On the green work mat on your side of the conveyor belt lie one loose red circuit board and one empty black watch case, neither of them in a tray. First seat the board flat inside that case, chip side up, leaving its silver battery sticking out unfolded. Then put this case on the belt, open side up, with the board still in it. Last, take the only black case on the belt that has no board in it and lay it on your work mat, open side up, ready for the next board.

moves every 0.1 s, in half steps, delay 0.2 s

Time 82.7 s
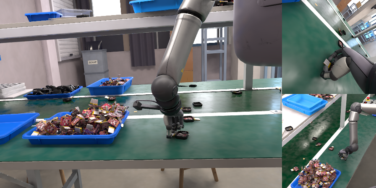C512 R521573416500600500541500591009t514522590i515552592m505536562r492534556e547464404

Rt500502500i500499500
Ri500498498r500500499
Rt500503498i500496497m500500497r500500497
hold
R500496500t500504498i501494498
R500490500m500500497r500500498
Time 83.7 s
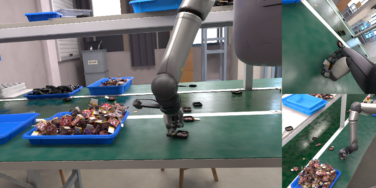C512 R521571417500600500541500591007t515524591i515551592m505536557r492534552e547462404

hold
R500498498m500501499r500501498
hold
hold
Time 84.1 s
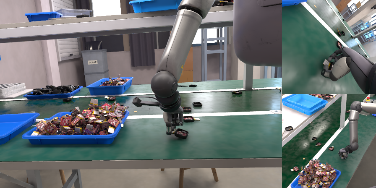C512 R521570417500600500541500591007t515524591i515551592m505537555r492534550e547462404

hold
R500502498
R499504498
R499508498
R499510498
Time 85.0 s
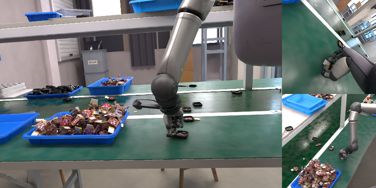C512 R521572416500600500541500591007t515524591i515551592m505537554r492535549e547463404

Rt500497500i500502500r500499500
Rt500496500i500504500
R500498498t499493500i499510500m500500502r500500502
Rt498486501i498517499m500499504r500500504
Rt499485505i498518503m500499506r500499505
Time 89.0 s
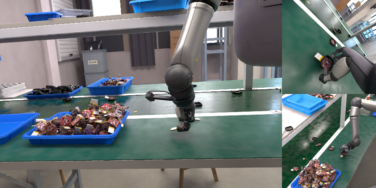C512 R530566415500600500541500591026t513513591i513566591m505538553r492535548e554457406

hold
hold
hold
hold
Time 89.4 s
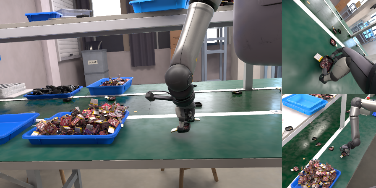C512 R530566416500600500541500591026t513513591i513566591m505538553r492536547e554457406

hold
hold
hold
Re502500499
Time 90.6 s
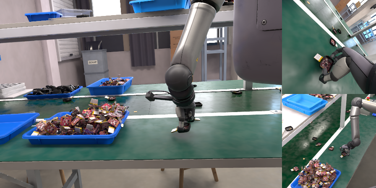C512 R530566415500600500541500591026t513513591i513566591m505538553r492536547e557458405

Re523512489
Re525514490
Re523514489
Re521512489
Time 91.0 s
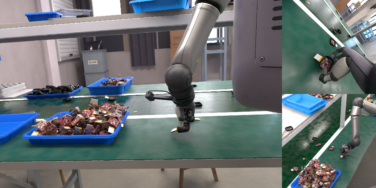C512 R530566416500600500541500591026t513513591i513566591m505538553r492536547e561460403

Re522514487
Re524516485
Re527518484
Re527520484
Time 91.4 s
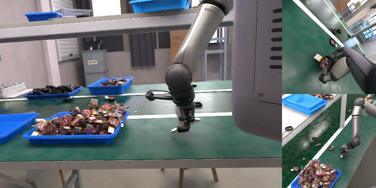C512 R530566416500600500541500591026t513513591i513566591m505538553r492536547e565463401

Re527520484
Re527522484
R499500498e527522484
Re525522483
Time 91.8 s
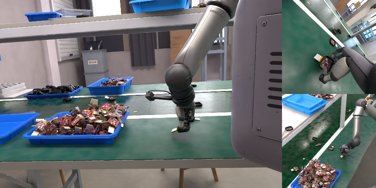C512 R530566416500600500541500591026t513513591i513566591m505538553r492536547e570466398

Re520520486
Re515516489
Re512512493
hold
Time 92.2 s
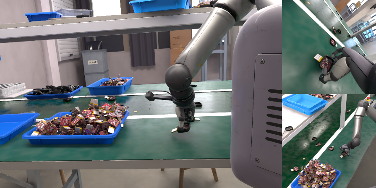C512 R530566415500600500541500591026t513513591i513566591m505538553r492536547e574469396

hold
hold
hold
R503498503
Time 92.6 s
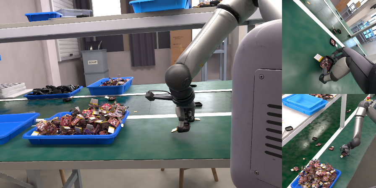C512 R530566415500600500541500591026t513513591i513566591m505538553r492536547e575470395

R511494513
R527488533500496500500
R546484555500492500500
R563486578500488500500
R576492591502486500500
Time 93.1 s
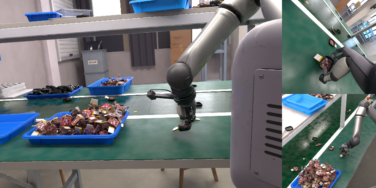C512 R533565419500600500540500592026t513513591i513566591m505538553r492536547e581470395

R581498598502486500500e593528490
R582500601502486499500e585530488
R582500601500486498500
R583498603500484498500
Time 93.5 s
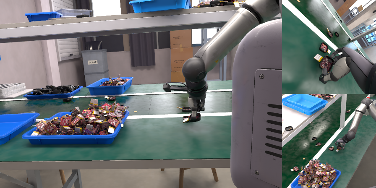C512 R546564435499600500532501595026t513513591i513566591m505538553r492536547e597474393

R583498603500484500500
R584498601502484500500
R584498601502486500500
R584498601502486499500e527536507
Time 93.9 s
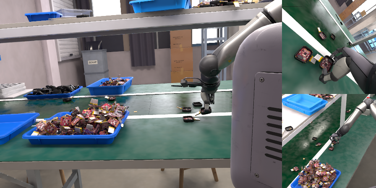C512 R560564453500600499523501597026t513513591i513566591m505538553r492536547e606479392

R582500601502486499500e521544514
R580504600502486499500e516552518
R572512590500486498500
R563522578500488498500
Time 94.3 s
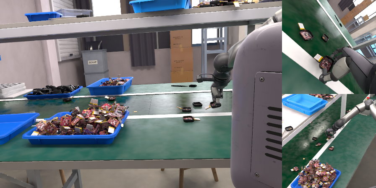C512 R575564471499600500515500599026t513513591i513566591m505538553r492536547e611486393

R546530555
R529532534502494500500
R513528516
R503522505
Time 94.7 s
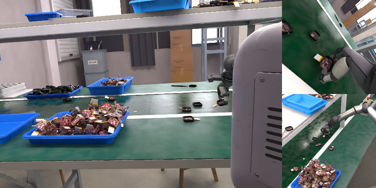C512 R586568484500600499509501600026t513513591i513566591m505538553r492536547e610494397

R500514500
Rt500506499i500495500
Rt500502500i500498500
R500500498t500499500i500501500
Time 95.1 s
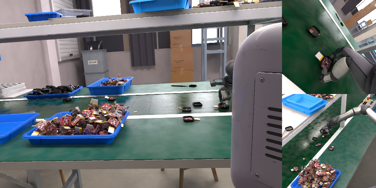C512 R587572485500600500507500600026t513513591i513566591m505538553r492536547e610496398

Rt499498501i500502500
Rt500496502i500503501
R499498498t501495503i500504503
Rt500495503i499504504m500499504r500499504
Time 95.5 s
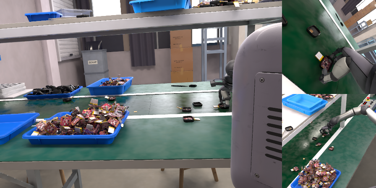C512 R587572485500600500507500600028t513512591i513568591m505538553r492536547e610496398

Rm500498506r500498505
Ri500501501m500499506r500498506
R499494498m500500505r500499505
R498488500m500501504
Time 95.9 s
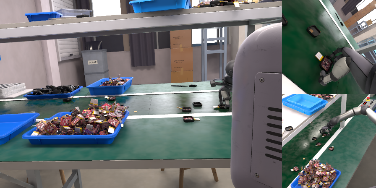C512 R587572485500600500507500600035t513506594i512572595m505536557r492534551e610496398

R496474501r500500502
R488462505
R469456517500496500500r500500501
R447462532500494500500
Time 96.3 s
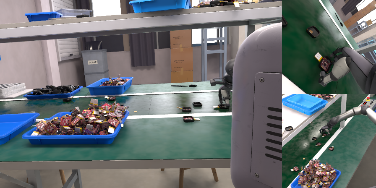C512 R586570486500600500507500600036t512506594i513572595m505537562r492534555e610495398

R422476547500490500500
R406490555500490498500
R404502554500490500500
R414510549500490500500
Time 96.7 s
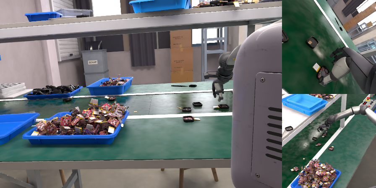C512 R577564492500600500503500600036t512506594i513572595m505537562r492534555e599495403

R438516534
R460520519502494500500
R482516508
R493508502
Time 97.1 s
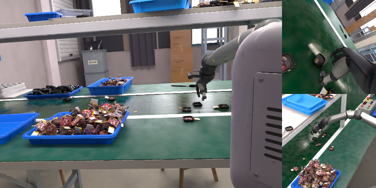C512 R563566500500600499498501600036t512506594i513572595m505537562r492534555e586502408

hold
hold
hold
hold
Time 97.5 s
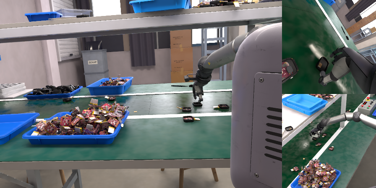C512 R562568501500600500497500600036t512506594i513572595m505537562r492534555e585503409

hold
hold
R501498496
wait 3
R500500498
R499502498
R499510498
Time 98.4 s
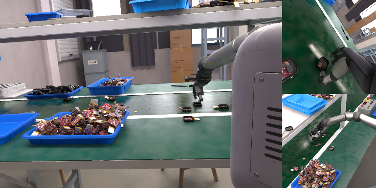C512 R562568501500600500497500600036t512506594i513572595m505537562r492534555e585503408

R499518498
R499522498
R500520498
R500514498
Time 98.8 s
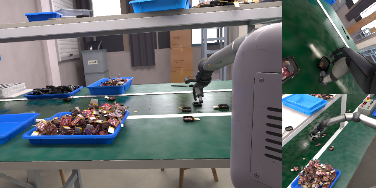C512 R562571501500600500497500600036t512506594i513572595m505537562r492534555e585504409

R500508498t500502498i500496497
Rt500504496
R499502498i500496497
Rt500505498i500497499
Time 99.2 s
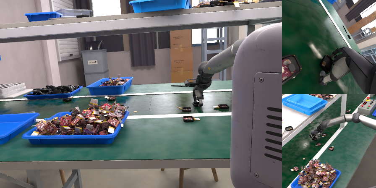C512 R562573501500600500497500600032t513508593i513569593m505537562r492534555e585506409

R499500498t501504499i501495499
R500500498t501504500i501495500
Rt500502500i500498500
Rt500504500i500496499m500500498r500500498
Rt500507499i501494498m500500497
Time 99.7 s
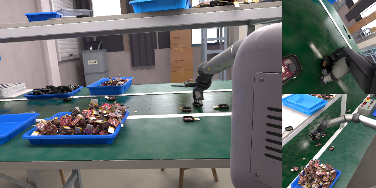C512 R562573501500600500497500600027t513511591i513566592m505537561r492534555e584506409

Rr500500497
Rt500508498i501493498m500500497
R499496498m500500497r500500498
R499492498r500500498
R499484496t500506499m500500497r500500498
R498474491
R495466486m500500498r500500498
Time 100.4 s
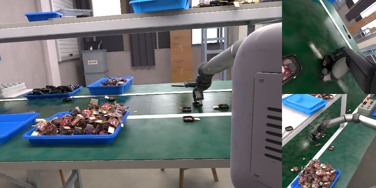C512 R562573501500600500497500600026t513514590i513567591m505537557r492534551e585505409

R492462484m500500498r500500498
R493470486
R496480491
R499488496m500501499r500501499
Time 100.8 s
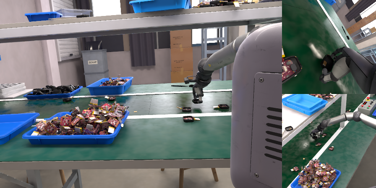C512 R561568499500600500497500600026t513513591i513567591m505537554r492534549e587501408

hold
R500496498
hold
Rr500501499
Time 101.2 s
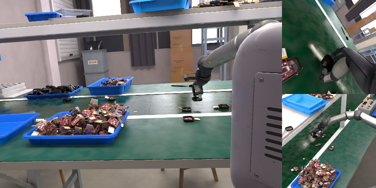C512 R561566498500600500497500600027t513513591i513567591m505538553r492535548e587500408

hold
R498494491500502500500
R492490482
R482484456500502500500e514452485
R470484429500504500500
R463486400500506500500
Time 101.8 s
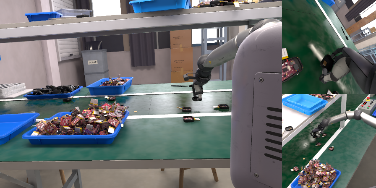C512 R560566497500600500498500600027t513513591i513567591m505538553r492536547e589497407

R457492382500508500500
R455496373500508500500
R454498371500508500500
R454498371498508500500
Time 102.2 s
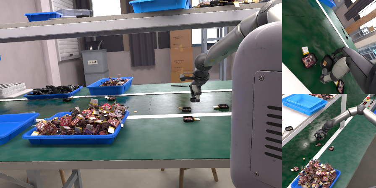C512 R554564480500600500501500600027t513513591i513567591m505538553r492536547e591482400

R451498372498508500500
R451498372498508500500
R449498372500508500500
R451498372500506500500
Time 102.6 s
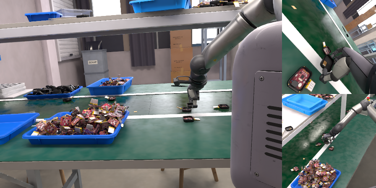C512 R545564458500600500506500600027t513513591i513567591m505538553r492536547e589472395

R451500372500506500500
R451502372498508500500
R453504375498508500500
R458514387498506500500
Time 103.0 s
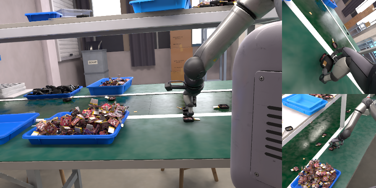C512 R537564436500600501510499599027t513513591i513567591m505538553r492536547e583466391

R465524403500506500500
R472532429
R481534454
R489530477
